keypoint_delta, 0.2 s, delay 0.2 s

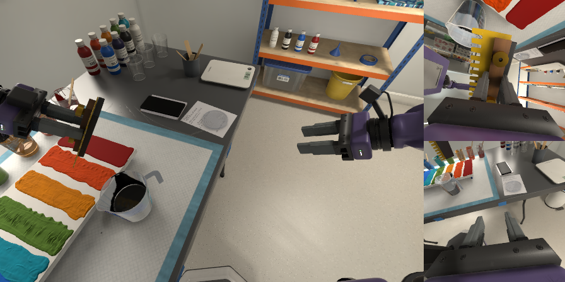R 224 385 304, -74 57 35, 42 0 91, 46. L -290 336 301, 82 57 8, -9 0 100, 27. Base. Head -5 52. Camera 565, 0 79 61, 100 0 0

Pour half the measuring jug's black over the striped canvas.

R499500500 L499499499502500474497500527 B500500623 E501499
